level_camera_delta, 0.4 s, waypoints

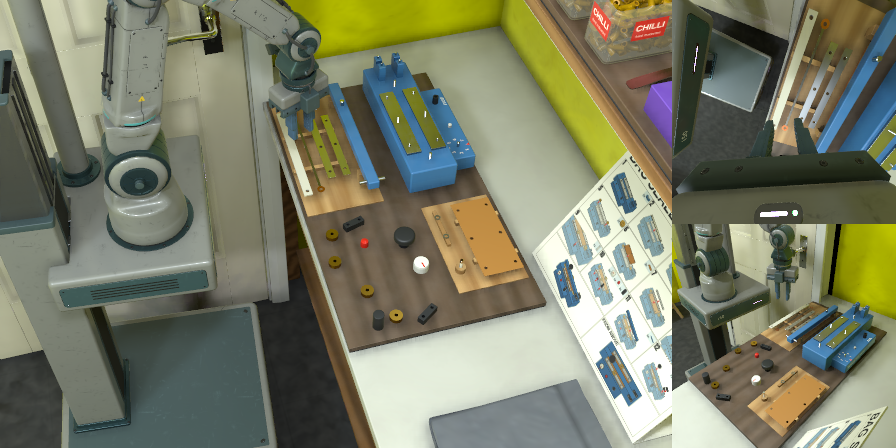R -74 1235 1305, 0 100 0, 77 0 63, 28. Camera 1383, 0 76 65, 100 0 0

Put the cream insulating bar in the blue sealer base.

R473591578500547500500
